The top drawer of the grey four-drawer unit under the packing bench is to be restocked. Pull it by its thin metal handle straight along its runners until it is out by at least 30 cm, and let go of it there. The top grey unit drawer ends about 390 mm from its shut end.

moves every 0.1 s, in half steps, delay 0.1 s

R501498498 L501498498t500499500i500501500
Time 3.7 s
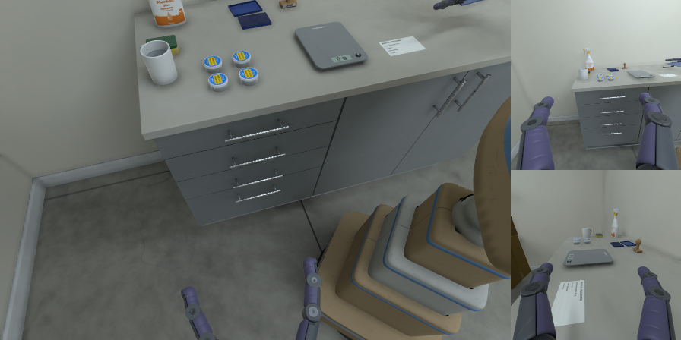C557 R627605474401507486487506599126t500426646i500574647e707576426 L496587265477507597597502523126t500575646i500426647e568590192

L504502506498500504500t500488500i500512500
L505508518497500507500
R503496499 L510520537491498516500t500489500i500511500
L513532558486498522500t500493500i500511500
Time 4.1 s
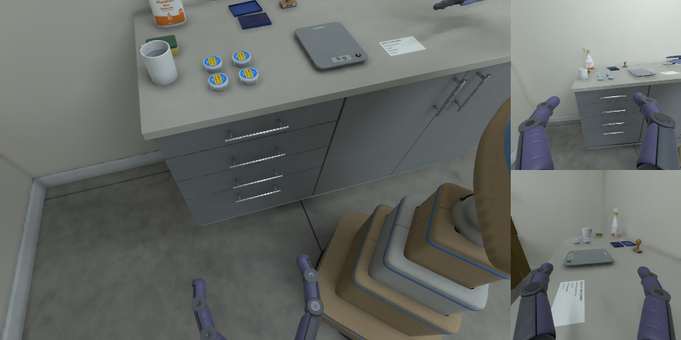C557 R627605474401507486487507599126t500426646i500574647e707576426 L497588268477508597597506523110t500564646i500437647e568591193

L520540574483498529500t500494500i500511500
L522544584479498532500t500495500i500511500
L525546586479498532500t500494500i500511500
L527546586478498534500t500493500i500511500
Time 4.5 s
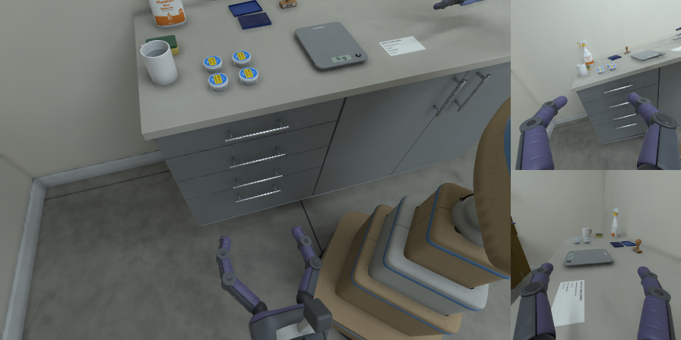C557 R627605474401507486487507599126t500426646i500574647e707576426 L500597284473515595593528522091t500556646i500449647e570596196

L527546586478498534500t500493500i500511500
L527546586476500533500t500492500i500511500
L530546585477502531500t500492500i500512500
L530546585475502533500t500492500i500512500
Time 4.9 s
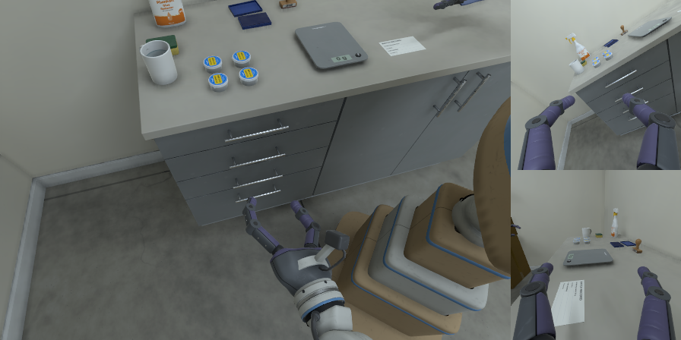C557 R627605474401507486487507599126t500426646i500574647e707576426 L505607302469523592584552515070t500548646i500461647e569603202

L530546585475502533500t500492500i500512500
L529546587475504533500t500492500i500512500
L527548586475504531500t500489500i500506500
L525546586474506530500t500488500i500505500
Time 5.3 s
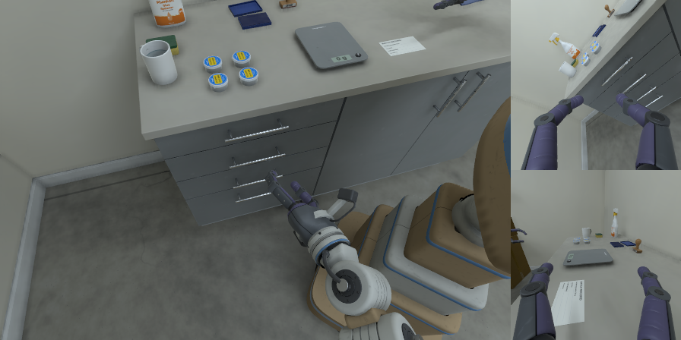C557 R627605474401507486487507599126t500426646i500574647e707576426 L511617320464530588569572503046t500538646i500475647e566612213

L525546586474506530500t500487500
L525548588474506530500t500496499i500508498
L523550587473506527500t500489496i500519493
L518550587473508527500t500497500i500499500
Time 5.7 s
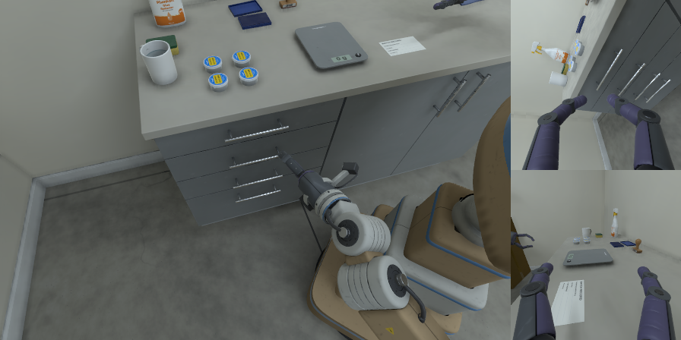C557 R627605474401507486487507599126t500426646i500574647e707576426 L516628339461538584552584487029t500526646i500480646e569622231

L515548585473508527500
R500496496 L509550587472510529500
L502550584473510527500i500495501
L495550581473508525500
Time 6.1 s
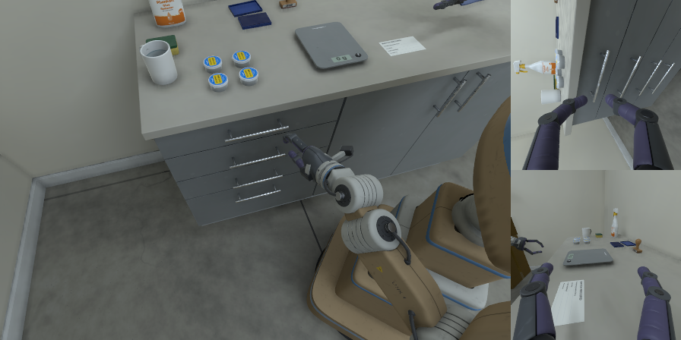C557 R627605474401507486487507599126t500426646i500574647e707576426 L518638357458545579533588467027t500522646i500479646e572626249

L487544569475508522500
L479538556478508521500
L476530540483506514500
L480520526489504510500
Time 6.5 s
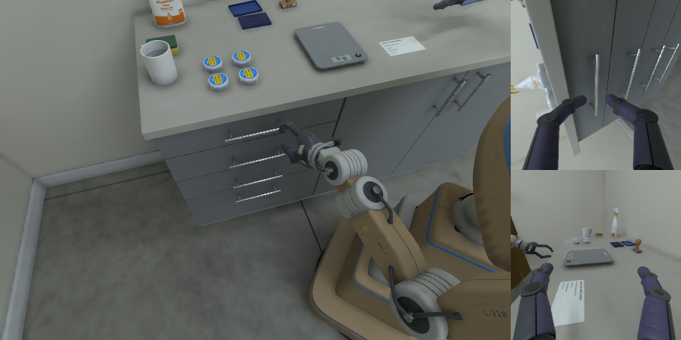C557 R627605474401507486487507599126t500426646i500574647e707576425 L515648371455551573517585451028t500523646i500478646e568624263

L488508512
L495500502497500503500
L499498497
L502498496500500500500
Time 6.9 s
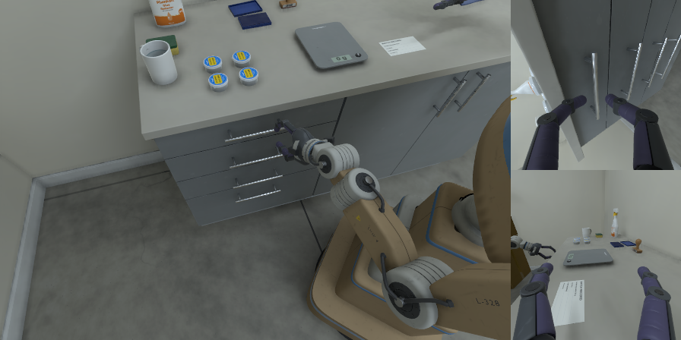C557 R627605474401507486487507599126t500426646i500574647e707576425 L513650374454553572514584447028t500523646i500478646e565622268

hold
hold
L488502501
L472512509
L458520521
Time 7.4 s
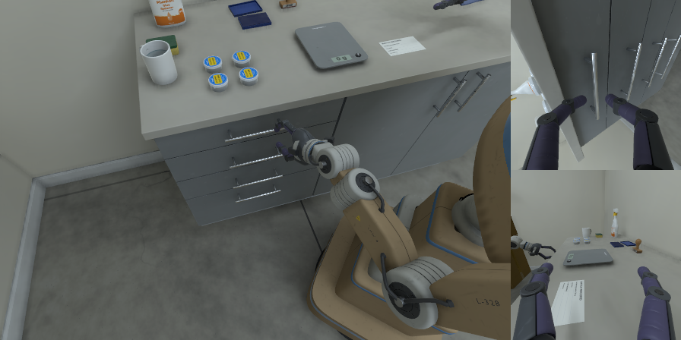C557 R627605474401507486487507599126t500426646i500574647e707576425 L512650374454553572514584447028t500523646i500478646e564622269

L448526529
L449528536
L454530539
L468524532
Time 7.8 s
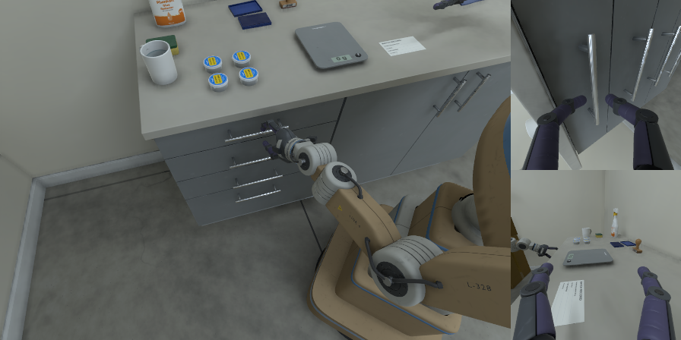C557 R627605474401507486487507599126t500426646i500574647e707576425 L502656380454552572514584447028t500523646i500478646e559617277

L480516522
L489508510
L497500503
hold
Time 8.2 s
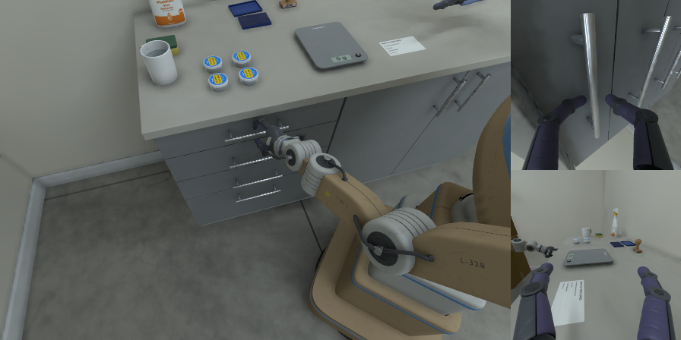C557 R627605474401507486487507599126t500426646i500574647e708576425 L497661386454552572514584447028t500523646i500478646e556611286

hold
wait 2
L502496496
L502494495
L502494495
